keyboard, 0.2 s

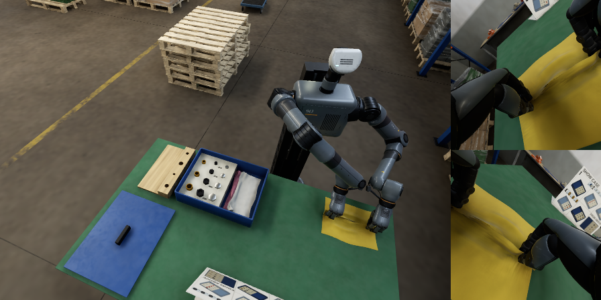R 577 1128 553, -1 100 -2, -35 -2 -94, 0, tips 16 32 124, 23 47 124, 6 49 124, -13 47 121. L 742 1128 497, -1 100 -2, 35 2 93, 3, tips 17 -35 124, 24 -55 125, 6 -53 125, -13 -48 121. Base. Camera 1985, 2 76 65, 100 -3 0

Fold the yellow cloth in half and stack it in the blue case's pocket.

L> r1 x3 index 0 3 -1 middle 0 3 0
